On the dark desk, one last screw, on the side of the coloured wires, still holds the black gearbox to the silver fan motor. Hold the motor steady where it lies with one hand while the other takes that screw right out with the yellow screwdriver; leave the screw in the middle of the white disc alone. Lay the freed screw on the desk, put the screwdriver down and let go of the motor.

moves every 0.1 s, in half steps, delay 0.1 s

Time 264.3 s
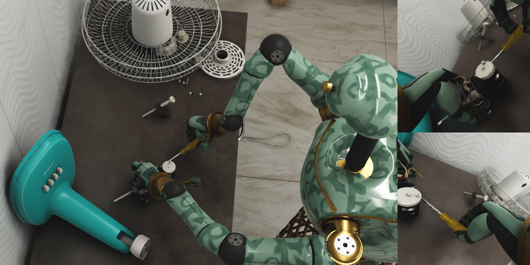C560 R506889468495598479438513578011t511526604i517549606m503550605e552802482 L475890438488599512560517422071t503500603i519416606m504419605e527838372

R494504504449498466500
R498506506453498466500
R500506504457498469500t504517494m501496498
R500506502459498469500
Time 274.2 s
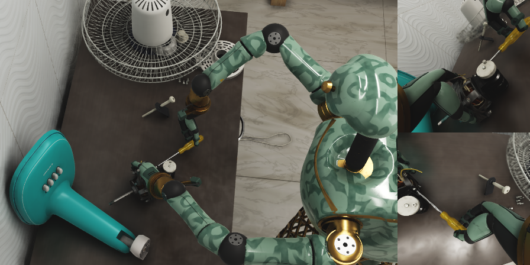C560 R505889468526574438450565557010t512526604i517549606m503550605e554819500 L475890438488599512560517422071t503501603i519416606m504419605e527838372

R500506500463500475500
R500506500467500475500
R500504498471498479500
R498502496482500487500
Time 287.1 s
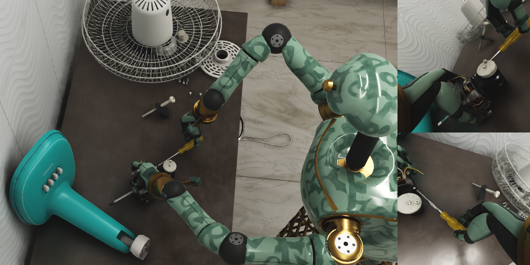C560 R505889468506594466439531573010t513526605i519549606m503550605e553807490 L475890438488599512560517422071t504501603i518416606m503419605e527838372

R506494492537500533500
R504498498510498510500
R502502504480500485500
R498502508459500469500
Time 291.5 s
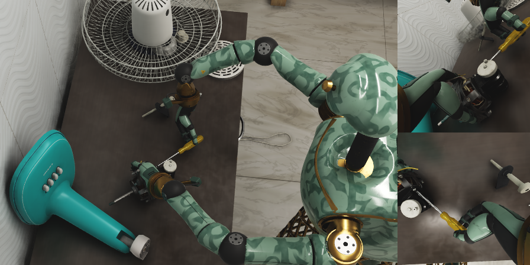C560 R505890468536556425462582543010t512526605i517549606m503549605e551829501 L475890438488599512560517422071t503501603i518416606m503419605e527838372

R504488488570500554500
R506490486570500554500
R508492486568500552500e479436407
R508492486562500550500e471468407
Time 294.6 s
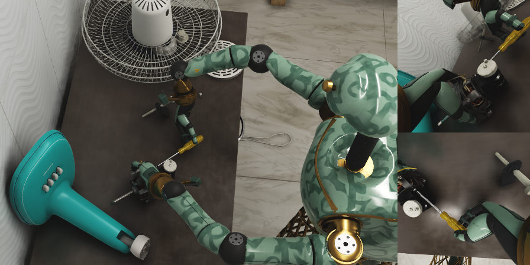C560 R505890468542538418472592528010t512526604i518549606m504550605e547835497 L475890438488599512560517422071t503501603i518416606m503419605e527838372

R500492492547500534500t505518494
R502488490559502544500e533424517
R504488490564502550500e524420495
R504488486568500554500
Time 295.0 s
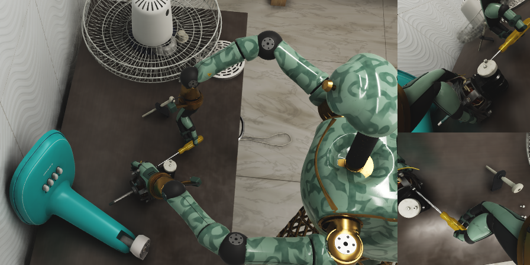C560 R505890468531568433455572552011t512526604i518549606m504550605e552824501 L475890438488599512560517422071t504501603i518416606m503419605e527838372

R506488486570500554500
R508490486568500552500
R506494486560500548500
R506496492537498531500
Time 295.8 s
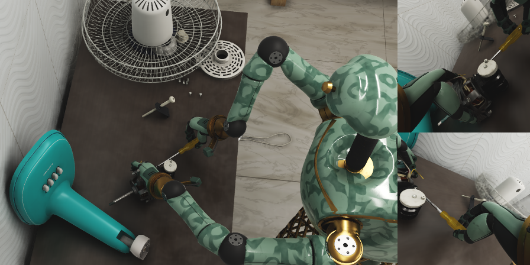C560 R506889467489599488437503577011t514526605i519549606m504549605e551804481 L475890438488599512560517422071t504501604i519416606m503419605e527838372

R496502506449498462500e514546572
R496504504451498464500
R498506504453498466500
R498506502457498469500
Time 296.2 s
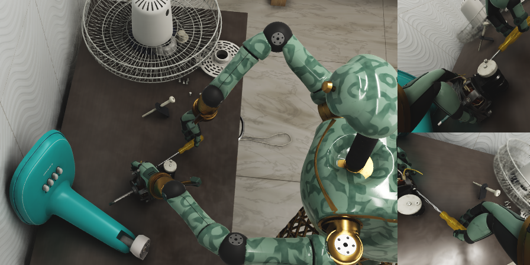C560 R505889468516586452443548567011t513526605i519549606m504550605e555812497 L475890438488599512560517422071t504501603i519416606m503419605e527838372

R498506500459498469500
R500506500461498471500
R500506500463500475500
R500506500467500477500
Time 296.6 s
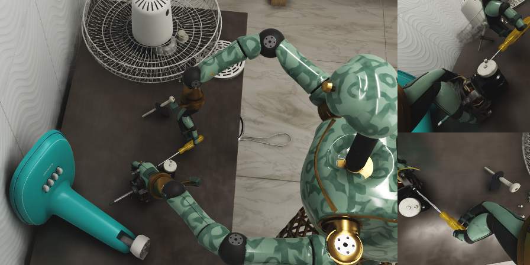C560 R505890468534561428458578546011t513526605i519549606m504549605e552825501 L475890438488599512560517422071t504501603i519416606m503419605e527838372

R500504498471498479500
R498502496482500487500
R496500494498500498500
R496496494524500515500e512480510
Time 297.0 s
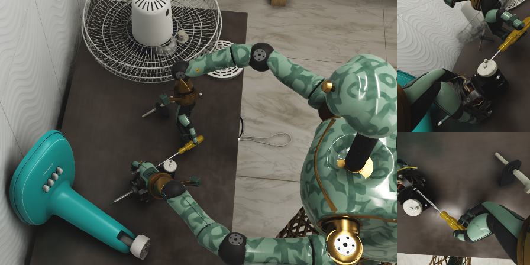C560 R505890468542538418471592528011t513526605i519549606m504549605e548835498 L475890438488599512560517422071t504501603i519416606m503419605e527838372

R498492494545502531500
R500488492559502544500
R502488488566502550500
R504488486570500554500
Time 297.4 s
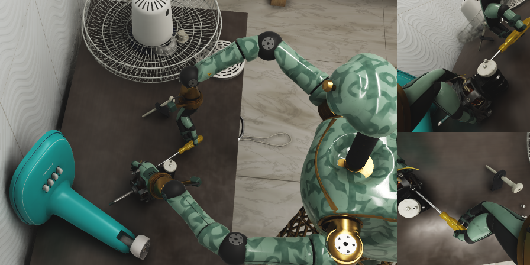C560 R505890468532567433455573552010t513526605i519549606m504550605e552825501 L475890438488599512560517422071t503501603i518416606m503419605e527838372

R506488486570500556500t506518494
R508490486568500554500
R508492486560500548500
R506496490537498531500
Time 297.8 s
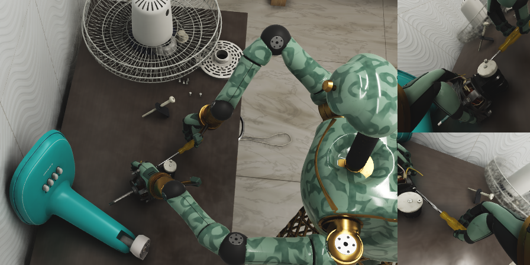C560 R505889468498598478438516577011t513526605i519549606m504550605e552807489 L475890438488599512560517422071t503501603i518416606m503419605e527838372

R504498498510498510500
R502500504480498487500
R500502506459500471500
R496502508449500464500
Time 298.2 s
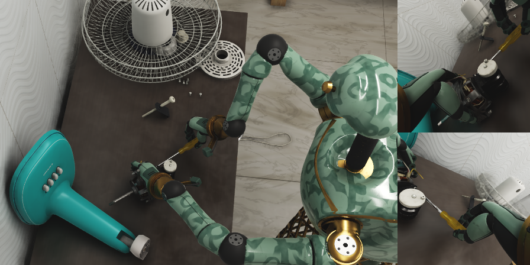C560 R505889467490599488436503577011t514526605i519549606m504550605e551806484 L475890438488599512560517422071t504501604i519416606m503419605e527838372

R496502506447498462500
R496504504449498464500
R498504502453498466500
R498506502457498469500
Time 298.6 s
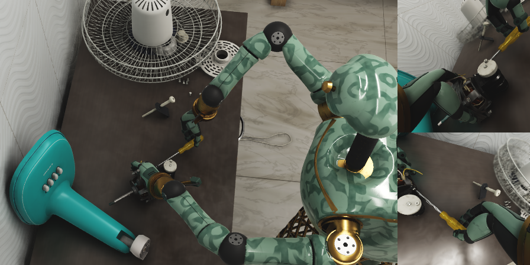C560 R505889468516586451444548567011t514526605i519549606m504550605e555813498 L475890438488599512560517422071t504501603i519416606m503419605e527838372

R498506502459498471500
R498506500461498471500
R500506500463498473500
R500506498467500477500
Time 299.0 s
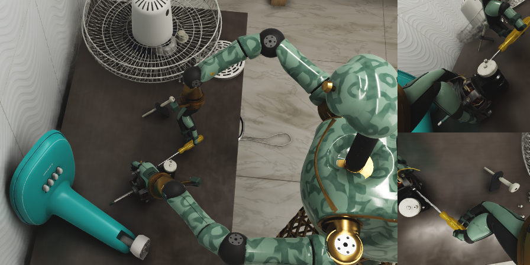C560 R505890468534560428458578546011t514526605i519549606m504550605e552826501 L475890438488599512560517422071t504501603i519416606m503419605e527838372

R500504498471500479500
R498502496482500487500
R496500494500500498500
R496496494524500515500
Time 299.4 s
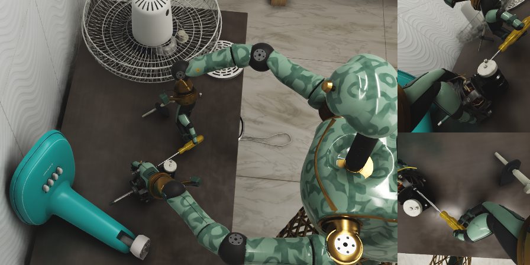C560 R505890468542538417471592528010t514526605i519549606m504549605e548835498 L475890438488599512560517422071t504501603i519416606m503419605e527838372

R498492492545502531500
R502490490559502544500
R502488488566502550500
R502488488568500554500
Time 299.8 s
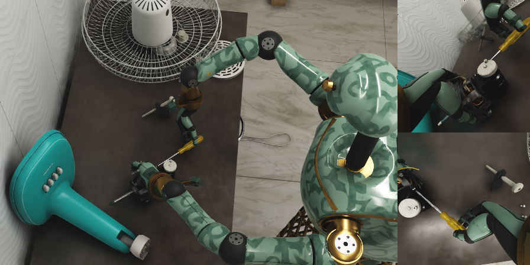C560 R505890468531567432455573552010t513526605i519549606m504550605e552823501 L475890438488599512560517422071t503501603i518416606m503419605e527838372

R504488486568500554500
R508490486568500552500
R508492486562500548500
R506494490539498533500
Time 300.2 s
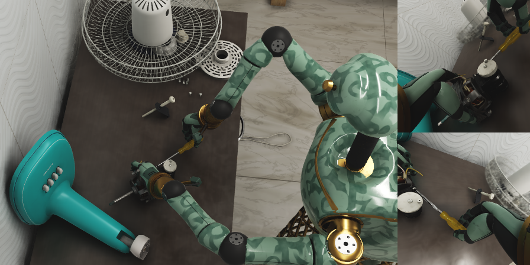C560 R505889468498597477438517576010t513526605i519549606m504550605e552804484 L475890438488599512560517422071t504501603i518416606m503419605e527838372

R506498498512498512500
R502502504482500489500
R500502506461500471500
R496500508451498464500e519520579
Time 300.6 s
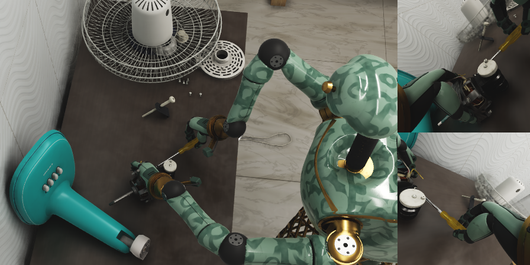C560 R505889467489599488437502577011t514526605i519549606m504550605e551802478 L475890438488599512560517422071t504501604i519416606m503419605e527838372

R494502506449498464500e513546586
R496504506449498464500
R498506504451498464500 L506508500
R498506502455498467500
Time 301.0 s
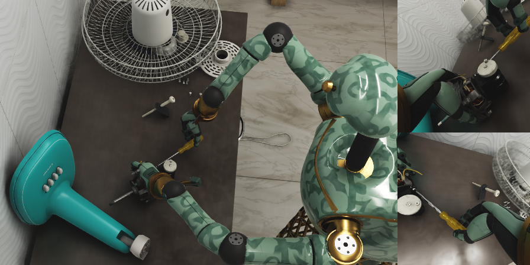C560 R505889468515587452443547568011t514526605i519549606m504550605e554811495 L475890438488599512560517422071t504501603i518416606m503419605e527838372

R500506500459498469500
R500506500461498473500
R500506500465498475500
R500506500467500475500
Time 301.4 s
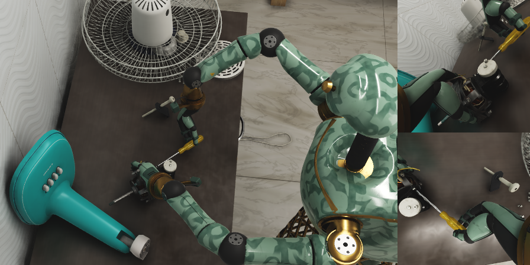C560 R505889468533561428458578547011t514526605i519549606m504550605e552825501 L475890438488599512560517422071t504501603i519416606m503419605e527838372

R500504498469500477500
R500502498480500487500
R502502498
hold
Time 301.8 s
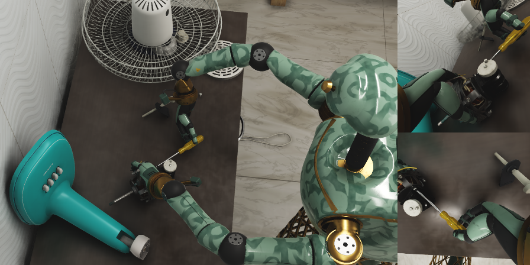C560 R505890468542538417471592528010t514526605i519549606m504550605e548834498 L475890438488599512560517422071t504501603i519416606m503419605e527838372

hold
hold
R498500496
R496500494
R496498494
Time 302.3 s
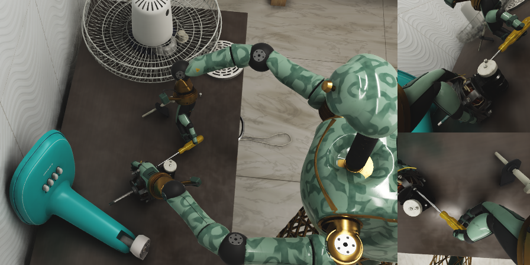C560 R505890468542538417471592528010t514526605i519549606m504550605e548834498 L475890438488599512560517422071t504501603i518416606m503419605e527838372

hold
hold
hold
hold
R502500496
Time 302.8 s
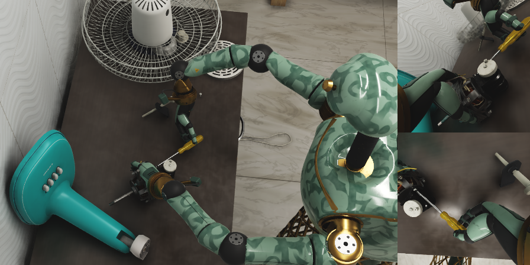C560 R504890468542538418471592528010t513526605i519549606m504550605e547835497 L475890438488599512560517422071t504501603i518416606m503419605e527838372

R506500498
R510500502
R514500506
R524500515
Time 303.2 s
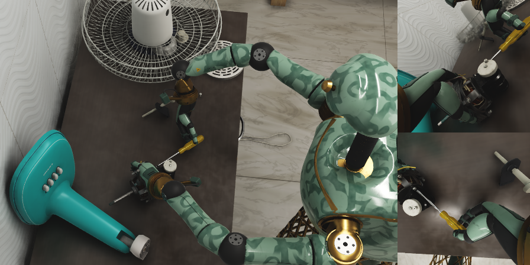C560 R506890468542538417471592528011t514526605i519549606m504549605e548834498 L475890438488599512560517422071t504501604i519416606m504419605e527838372

R531500523502500500500
R543502527506502502500t502518494e537496539
R551506524508504502500e545490541
R544506501504504502500e535494529
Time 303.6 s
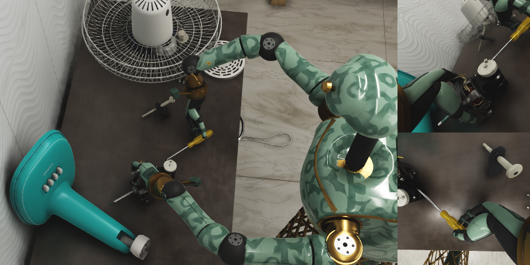C560 R513890474540541418470590531010t514526605i519549606m504549605e554832505 L475890438488599512560517422071t504501604i519416606m504419605e527838372

R533508479502504500500e522494515
R525508471502504500500
R519506473500504500500
R511504482
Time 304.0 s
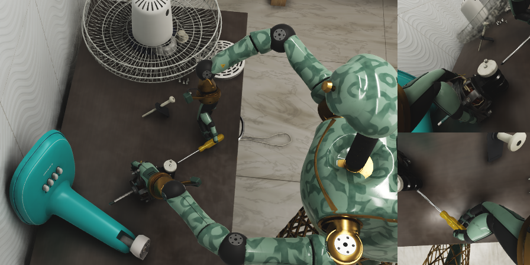C560 R520892470537543418471590533010t514526605i519549606m504549605e561830510 L475890438488599512560517422071t504501603i519416606m504419605e527838372

hold
hold
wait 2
R498498496
R492498494
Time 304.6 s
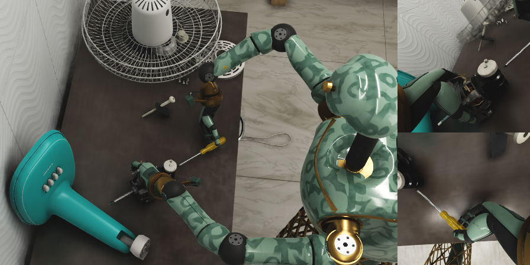C560 R520893469537542417471590533010t514526605i519549606m504549605e561830511 L475890438488599512560517422071t504501603i519416606m504419605e527838372

R492500494
R494500494
R494498494
R496496496
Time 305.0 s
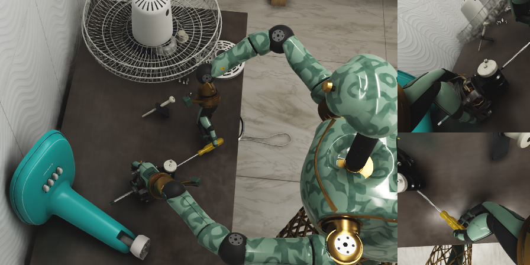C560 R518893468537542417471590533010t514526605i519549606m504549605e560830509 L475890438488599512560517422071t504501603i519416606m504419605e527838372

R496496496
R496496494
hold
hold
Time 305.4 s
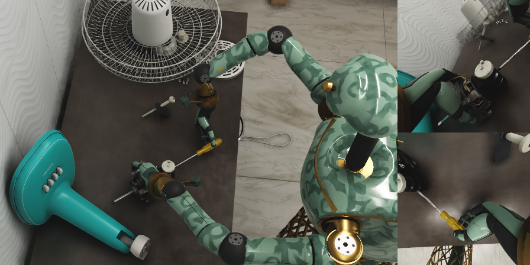C560 R517892467537542417471590533010t513526605i519549606m504549605e559830509 L475890438488599512560517422071t504501603i519416606m504419605e527838372

R500498496
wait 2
R498500496
R496500496
hold
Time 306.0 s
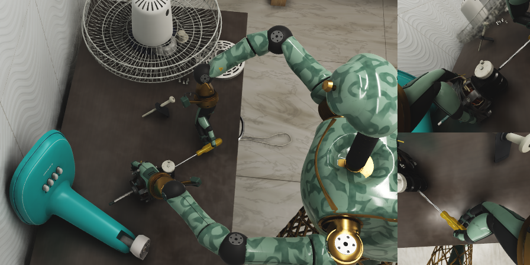C560 R517892467537542417471590533010t513526605i519549606m504549605e559830508 L475890438488599512560517422071t503501603i519416606m504419605e527838372

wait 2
R500498498
R502498498
R504500498
R506500502
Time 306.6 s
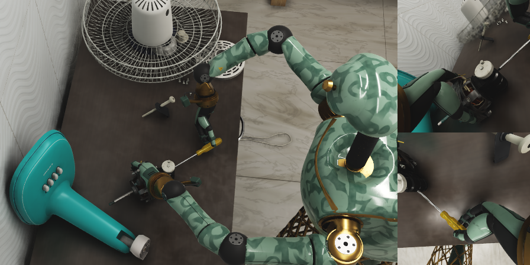C560 R517891467537542417471590533010t513526605i519549606m504549605e559830508 L475890438488599512560517422071t503501603i519416606m504419605e527838372

R508500502
R508500502
hold
hold
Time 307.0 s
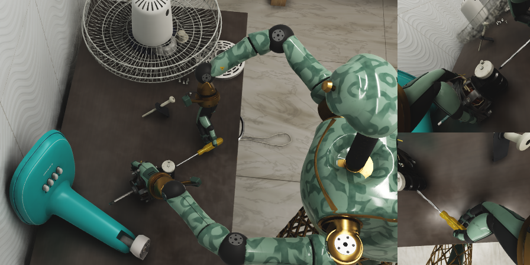C560 R518892468537542417471590533010t514526605i519549606m504549605e560830509 L475890438488599512560517422071t504501603i519416606m504419605e527838372

hold
hold
R502498508
R501498518
R491496526498498498500
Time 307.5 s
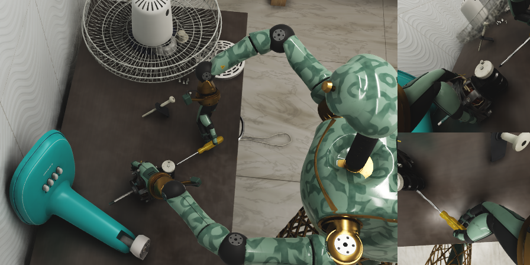C560 R518891469537542417471590533010t514526605i519549606m504549605e560830510 L475890438488599512560517422071t504501603i519416606m504419605e527838372

R479496527494494496500
R468496511496494496500
R462496491498494498500
R465498479498496500500
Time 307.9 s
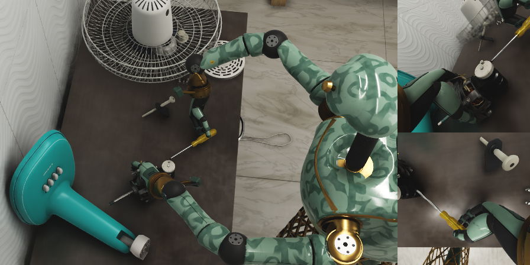C560 R513890473541539417472591529010t514526605i519549606m504549605e556832507 L475890438488599512560517422071t503501603i519416606m504419605e527838372

R469498475498498502500
R477498479500498502500
R486500486
R496500490
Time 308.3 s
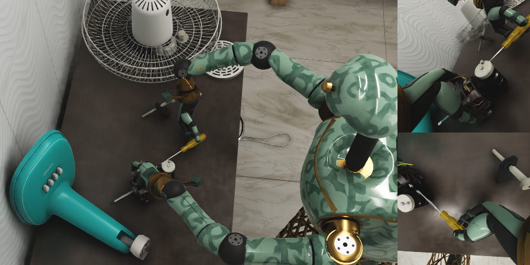C560 R506890469542538418471592528010t514526605i519549606m504549605e549835500 L475890438488599512560517422071t504501603i519416606m504419605e527838372

hold
hold
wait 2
R500498500
hold
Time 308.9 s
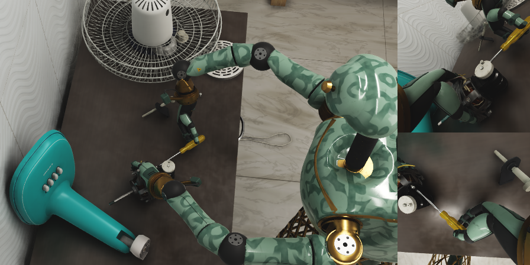C560 R506890468542538418471592528010t514526605i519549606m504549605e549835499 L475890438488599512560517422071t504501603i519416606m504419605e527838372

R500498496
R498498496
R498500496
R498500496
